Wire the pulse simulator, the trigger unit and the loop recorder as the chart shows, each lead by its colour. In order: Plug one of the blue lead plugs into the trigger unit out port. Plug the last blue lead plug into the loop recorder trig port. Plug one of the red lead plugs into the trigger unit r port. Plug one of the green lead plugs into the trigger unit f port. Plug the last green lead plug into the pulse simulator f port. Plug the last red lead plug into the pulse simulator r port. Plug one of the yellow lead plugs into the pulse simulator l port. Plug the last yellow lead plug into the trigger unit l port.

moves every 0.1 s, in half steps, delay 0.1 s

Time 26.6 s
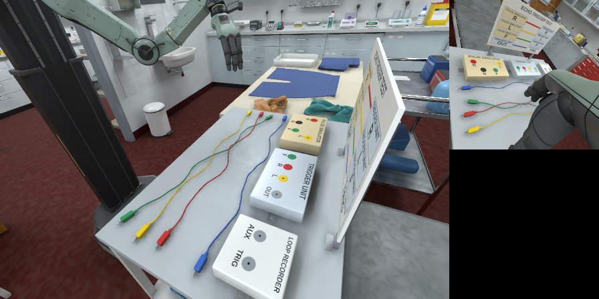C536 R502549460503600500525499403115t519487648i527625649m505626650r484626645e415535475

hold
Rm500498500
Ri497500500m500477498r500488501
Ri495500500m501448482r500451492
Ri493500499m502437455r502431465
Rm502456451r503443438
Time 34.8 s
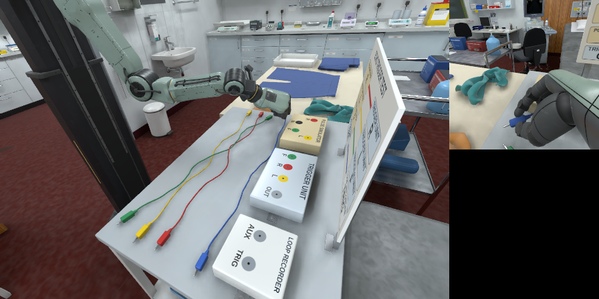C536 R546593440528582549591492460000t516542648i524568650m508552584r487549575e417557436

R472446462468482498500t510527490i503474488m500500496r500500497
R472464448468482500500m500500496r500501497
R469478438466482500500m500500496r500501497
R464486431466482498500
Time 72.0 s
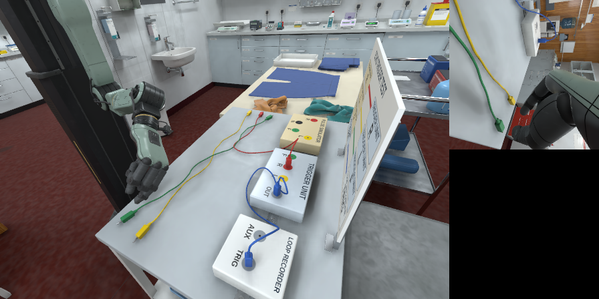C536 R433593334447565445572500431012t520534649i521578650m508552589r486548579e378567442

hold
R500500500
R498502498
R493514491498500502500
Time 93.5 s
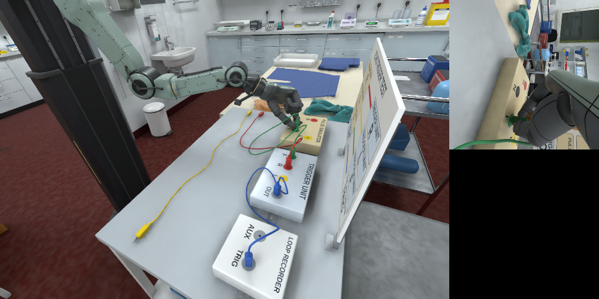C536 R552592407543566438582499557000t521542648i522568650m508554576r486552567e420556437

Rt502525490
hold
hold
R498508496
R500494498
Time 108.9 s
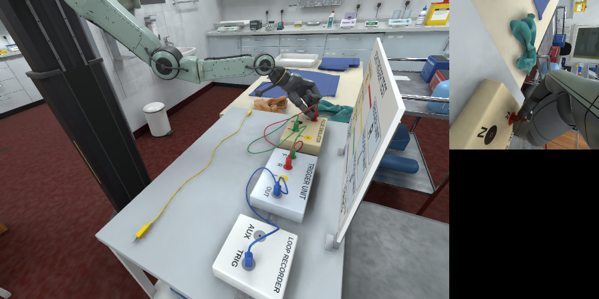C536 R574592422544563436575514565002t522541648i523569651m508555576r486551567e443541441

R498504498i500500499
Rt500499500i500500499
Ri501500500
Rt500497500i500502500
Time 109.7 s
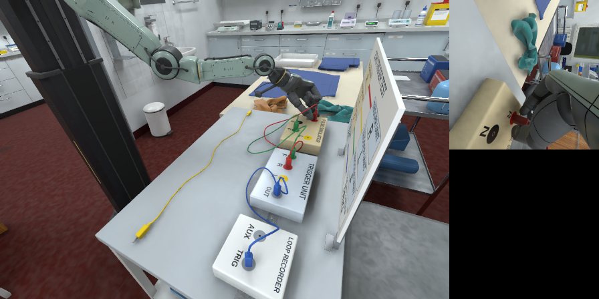C536 R574593422543563436575514565013t521534649i521579650m508553581r486550573e443541441

R490480513i500499500m500500503r500499506
R481456528m500500503r500499505
R467444538508504501500i500499500
R459442543518510500500
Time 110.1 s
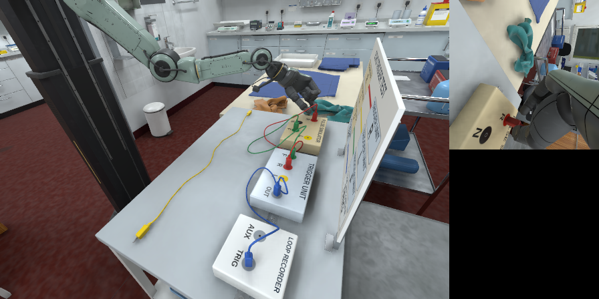C536 R569585427543565437575513565012t520535649i521578650m508553586r486549580e439544443

R460458535524516501500m499500503
R465478524530520502500
R468492516534522502500
R468498512534520504500m500500501
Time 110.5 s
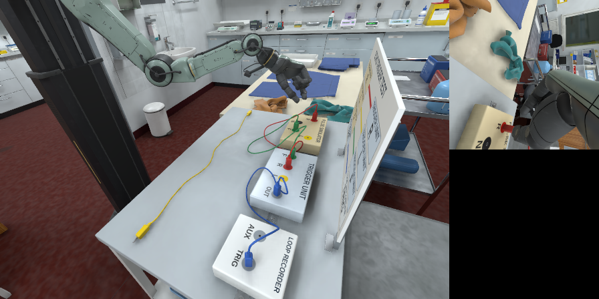C536 R561579434535578447583500555012t520535649i521578650m508553589r486549580e433548444

R471498509532520502500
R471502509532520502500
R471504507532520502500
R473502507532520502500
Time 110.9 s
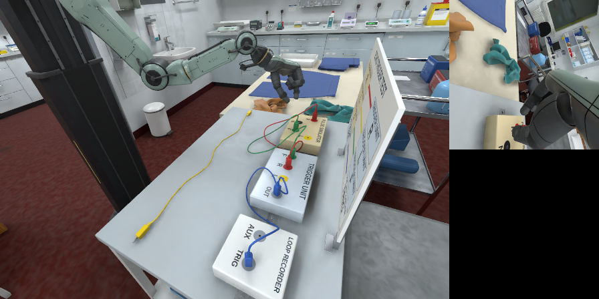C536 R555580436528588461590490543012t520535649i521578650m508553589r486549580e430550443

R471504507534520502500
R471504507532520502500
R469506506532518502500
R471504507532518502500
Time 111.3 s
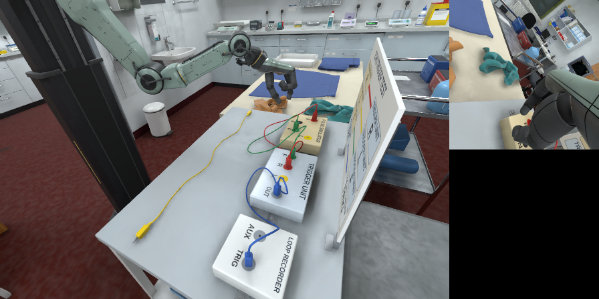C536 R547581439522596483596482523012t520535649i521578650m508553589r486549580e424554441

R471504507532520502500
R471506507532520502500
R469508504534520502500
R469506504534520502500
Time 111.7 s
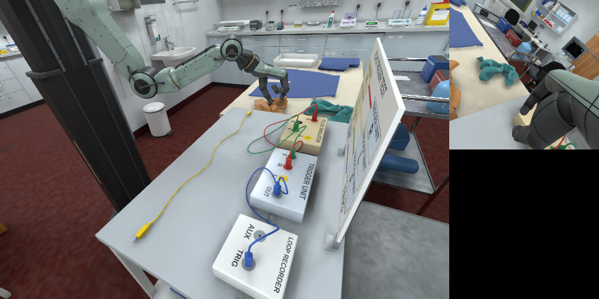C536 R540582441520598505598480503012t520535649i521578650m508553589r486549580e418557440

R469506506532518502500
R469506506532518502500
R469508506532520502500
R469508508532520502500
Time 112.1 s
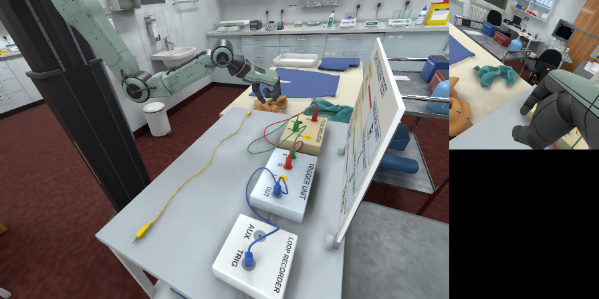C536 R534584444521594526597483484012t520535649i521578650m508553589r486549580e410561440

R467508508532518502500
R465510506532518502500
R465514508534520502500
R463514510534520502500
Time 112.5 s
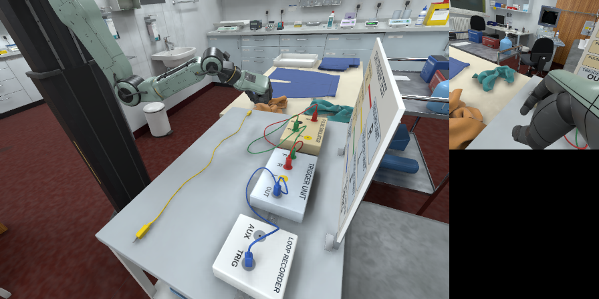C536 R526585446525586545594490466012t520535649i521578650m508553589r486549580e400563440

R456520513532520502500
R452528514530518502500
R452538516522512501500
R454542517
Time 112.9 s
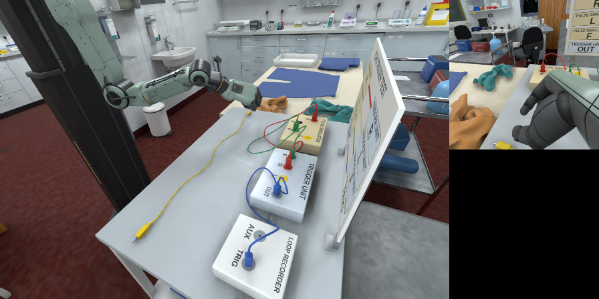C536 R516591450531575559588500453012t520535649i521578650m508553589r486549580e387566442

R470530513
R489512505
hold
hold
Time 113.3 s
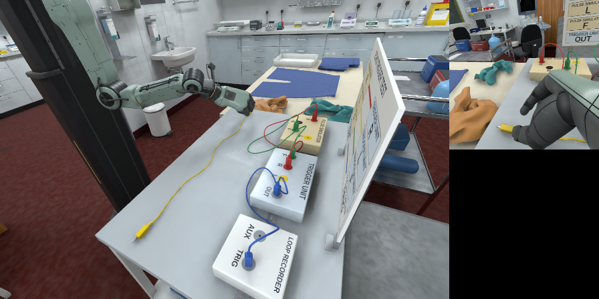C536 R512595451531574559588500453012t520535649i521578650m508553589r486549580e382566443

R505514509
R510528519
R513534526
R515534528
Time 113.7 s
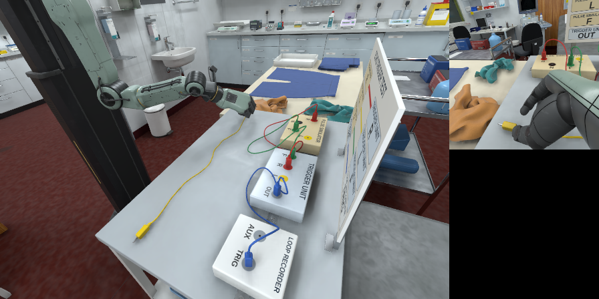C536 R514600455531574559588500453012t520535649i521578650m508553589r486549580e383566443

R513530524
R508522517
R503512508
hold
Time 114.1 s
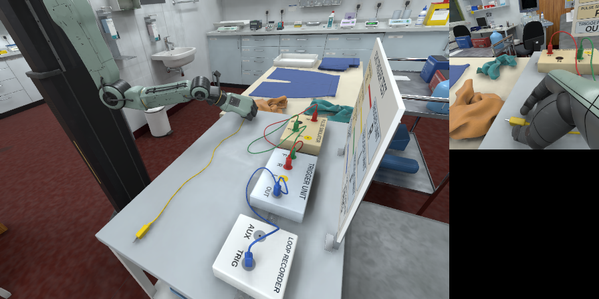C536 R516604459531574559588500453011t521535648i521578650m508553589r486549580e385566443

hold
Rt498499500
Rt498500500i500499500
R500508502t498503500i500495500
hold
R500510502t498504500i500495500
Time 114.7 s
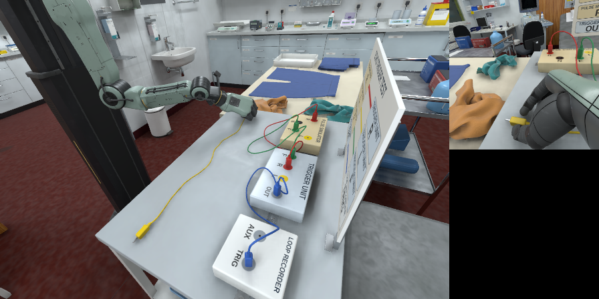C536 R516604459531574559588500453008t521537649i521574650m508553589r486549580e385566443

R500510500t498504500i500495500
R500510500500500502500t498504500i501495500
Rt498505500i501494500
Rt498505500i501494500
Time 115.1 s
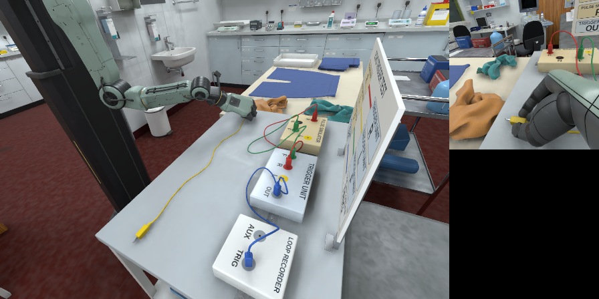C536 R517604459531574560588501453003t522539649i522570651m508553589r486549580e385566443

R498504502t498506498i501494498
R500480500492498499500t499517494i502484493m500500497r500500497
R504446498486494498500t500526489i504475488m500500496
R507414495480488500500t502525491i505476490r500500496
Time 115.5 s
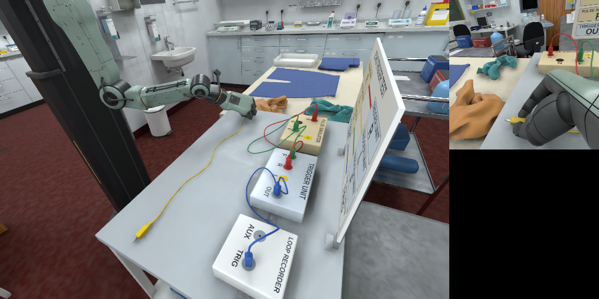C536 R517599459531577556589498455000t520542648i524568650m508553587r486549577e385566443

R509404489474486499500t503526490i502474488m500500496r500500497
R517412480472484499500t506524491i493475488m500500496r500500497
R522430470470482500500t509521492i492480490m500500496r500500497
R529446463468482500500t512518494i499480491m500500496r500501497
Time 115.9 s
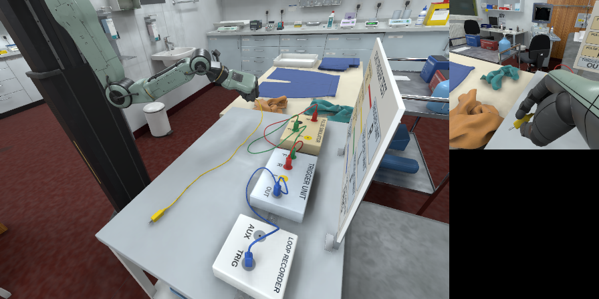C536 R520581454526587542594489467000t508545646i525564649m508553582r486549573e395565443

R531460459468482498500t513517495i500483493m500500496r500501497
R531472457468482498500t513510498i500490497m500500497r500501497
R532480453468484498500t513514497i502489496m500501497r500501497
R534484452468484498500t511517495i503486494r500501497
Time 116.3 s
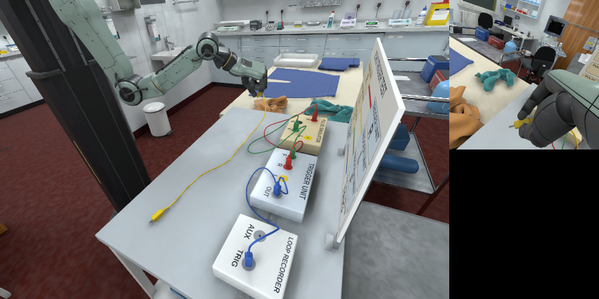C536 R527575443522595523597481483000t512541648i522567650m508553578r486550569e406562440

R534484452468482498500t506520493i503481492r500501498
R532486451468482498500t505523492i503478491r500501499
R532486451468484498500t505525491i503476489
R532488453468484498500t506527490i505473487
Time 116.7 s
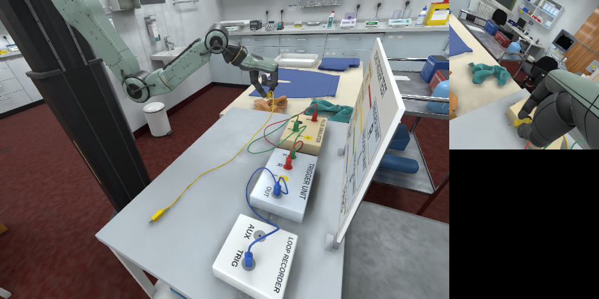C536 R534572432522598502598478502000t511543647i523566650m508554576r486552567e415558438

R534488454468484498500i504474488
R534486452466484498500t511524492i500479490
R532488451466484498500t511510497i501493497
R532488453468482498500t511508498
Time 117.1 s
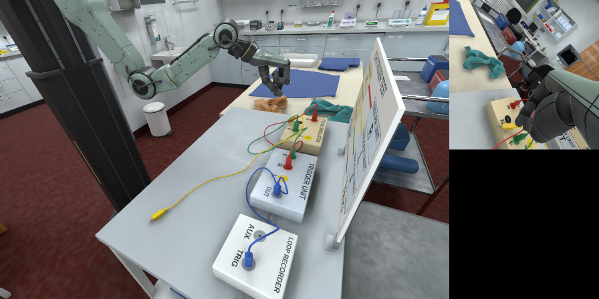C536 R542569420524595481596480519000t511558642i525549643m508554576r486552567e422555435

R525490463476486497500t509488506i497516507m500499513r500497512
R512494481488494499500t508491506i497513507
Rt509493505
Ri498509504m500500503r500500503
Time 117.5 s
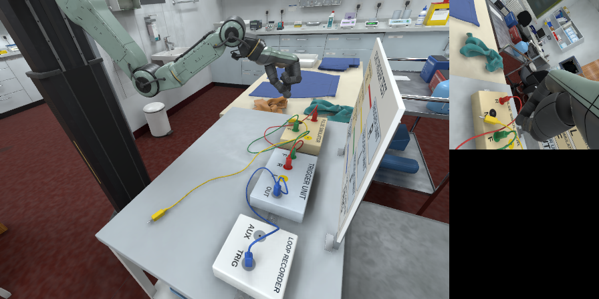C536 R545568415526592472594482528000t510556645i524553647m508553589r486549579e425553434

R500500500500500500500t508496502i499507502m500500499r500500499
R506500497507496505500t507493502i499509503r500500499
R513502495517492512500t506486503i499517504m500500499
R515502494522490517500t504480503i499520504m500500501r500500501
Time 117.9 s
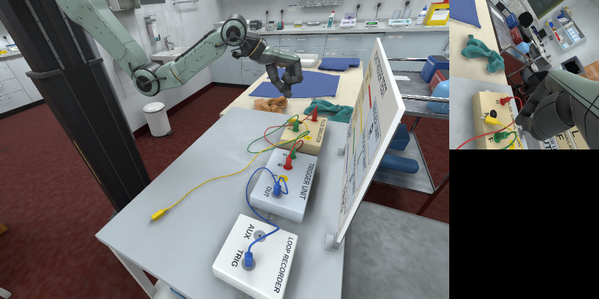C536 R546568415523595478594484530000t510554645i524554647m508553588r486549578e429550432

R517502494524488517500t504480503i498526505m500500502
R519502494524488517500t505488501i499514501
R517502494524488517500t504495501i499506500
R517502494526488517500i499501499
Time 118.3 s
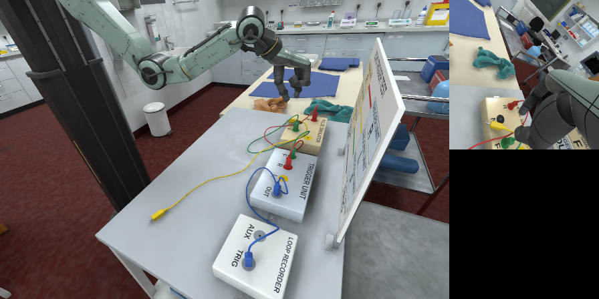C536 R550569414511599497593491536013t517534648i522578651m508553590r486549579e439542425

R517504492526488517500
R519504492524488517500t501501500
R517504494522490515500i499500500
R515502496521490513500
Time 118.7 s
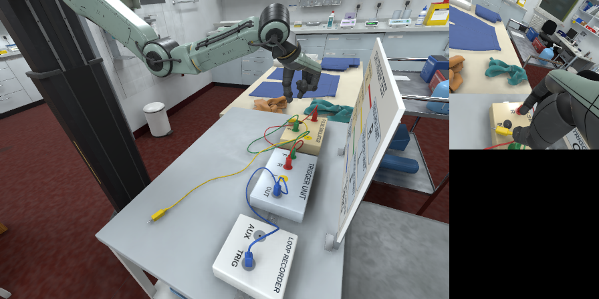C536 R553570414497599516590496543013t519534648i522578650m508553590r486549579e450529417

R511502495517492512500i499500500
R511500495515494510500
R508500499511496507500
hold
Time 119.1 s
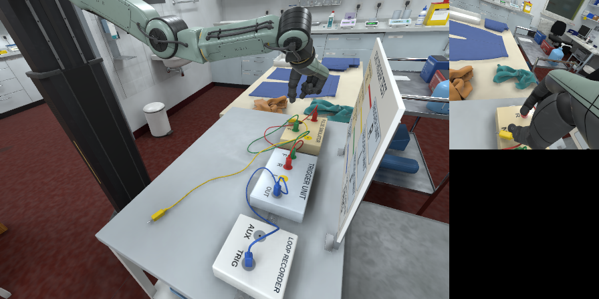C536 R555570414488596527588498548012t519534648i521578650m508553590r486549579e457515411

hold
hold
R500502500
R500512498e500512500
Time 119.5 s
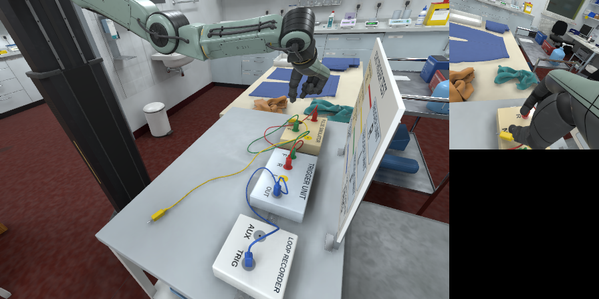C536 R555570414488596527588498547012t519534648i521578650m508553590r486549579e458515411

R500528498e500530500
R500542500e500542500
R500548500e500542500
R500548500e500540500
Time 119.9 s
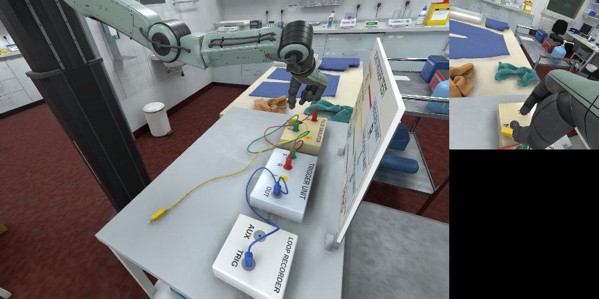C536 R555579414488596527588498547012t519534648i521578650m508553590r486549579e458523411

R500542500e500540500
R500528500e500542500
hold
hold
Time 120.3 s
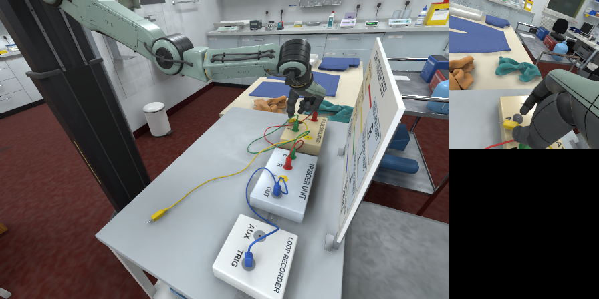C536 R555585414488596527588498547012t519534648i521578650m508553590r486549579e458530411

R500498500
hold
hold
R500512504
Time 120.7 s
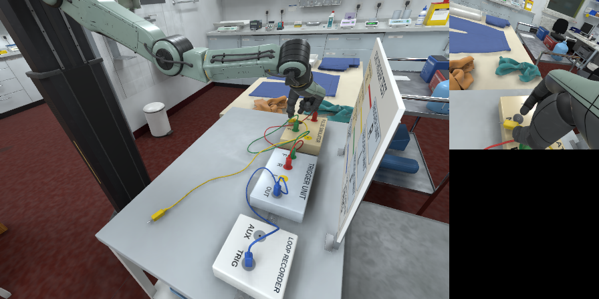C536 R555585414488596527588498547012t519534648i521578650m508553590r486549579e458530411

R497520506500500502500
R497524508
R497524508
R497524506498500500500
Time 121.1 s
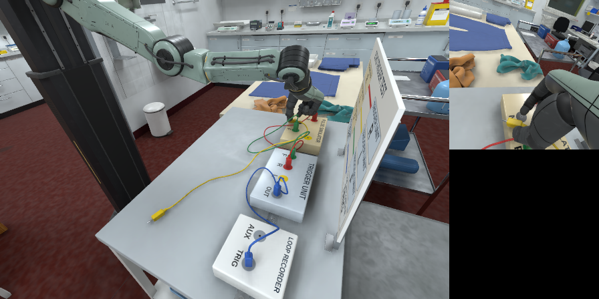C536 R554590415487596526588499547012t519534648i521578650m508553590r486549579e457531412

R497520506
R498512504
hold
hold
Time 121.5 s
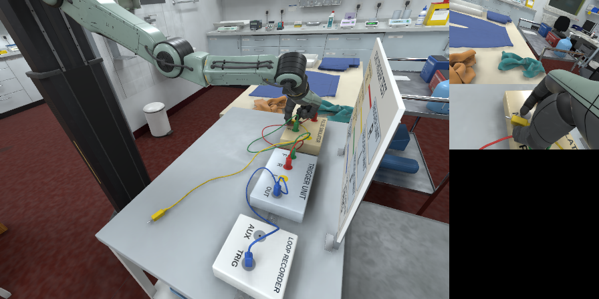C536 R554593416487596526588499547012t519534648i521578650m508553590r486549579e457532413

R502504496504500502500t501501500i500498500
R503508494t501504500i501495500
R503504494502500500500i500495500
R500502498502500500500t499504500i500495500
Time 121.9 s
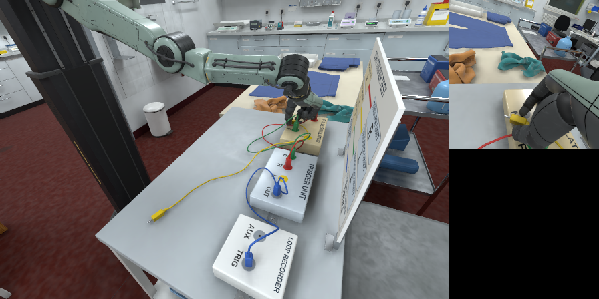C536 R554593415486595528588499547008t521536649i521574650m508553590r486549579e459528411

Rt499504500i500495500
Rt499504500i501494500
Rt499505500i501494500
Rt499506500
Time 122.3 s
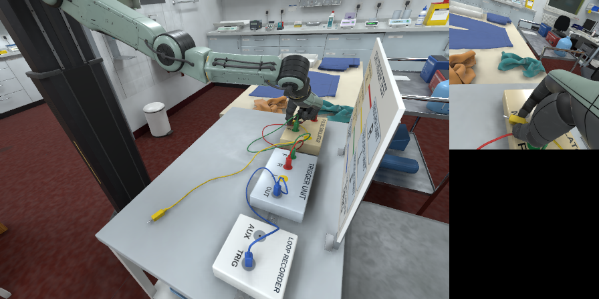C536 R554593415486595528588499547004t520538649i522569651m508553590r486549579e459527411

Rt500508498i501492498m500500499
R502502500t501520494i503481493m500500496r500500497
R502490502494502497500t502530489i505471488
R500474502489502495500t503531488i506470487m500500496r500500496
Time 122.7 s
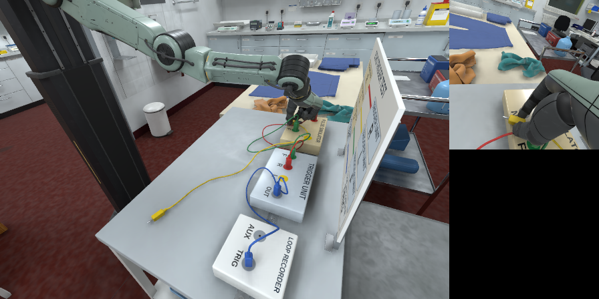C536 R555592415486595527588500547000t520540649i522567651m508553587r486549577e458529412

R496464503485502494500t503531488m500500496r500500497
R496452502483502494500i506470486m500500496r500500497
R496448502481502494500m500500496r500501497
R498446500477504491500m500500496r500501497
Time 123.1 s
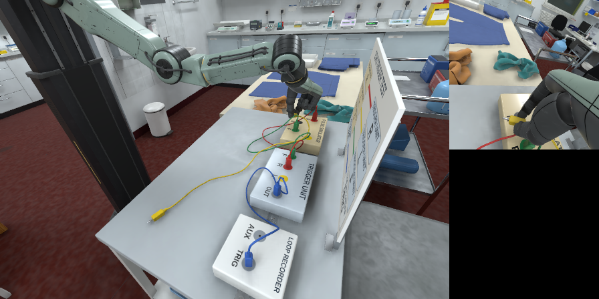C536 R554583414492599514589501545000t519541649i522567651m508553582r486549573e454539416

R498446498471504488500
R499452494467504488500m500500497r500501497
R501462490465504488500m500501497r500501497
R504472486465506488500
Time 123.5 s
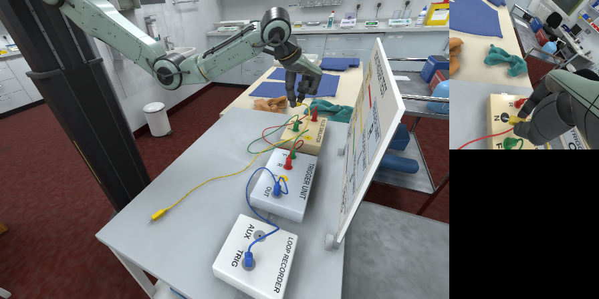C536 R554573412502600490591502541000t519541649i522567651m508553577r486551569e450545422

R506482483465506488500m500501498r500501498
R506488483465504488500
R504494480465504488500
R504498480465506488500
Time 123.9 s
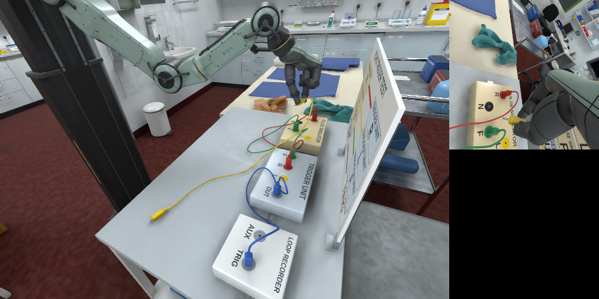C536 R556569407511593465593503537001t519541649i522567651m508554576r486551567e448550428

R506502481465506488500
R506506481465504486500
R507514479465504486500
R507518479465506488500
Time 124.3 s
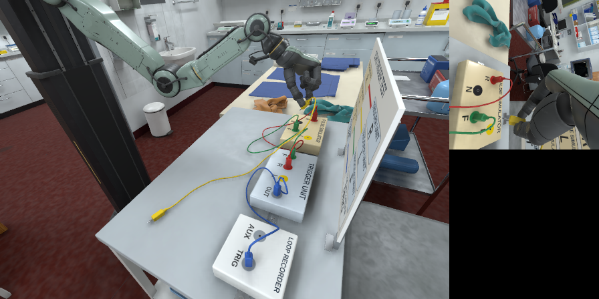C536 R558570401518580443595502532001t519541649i522567651m508554576r486551567e443555433

R506528481465506488500
R506542483465504486500
R504560482465504486500
R504568486469504488500
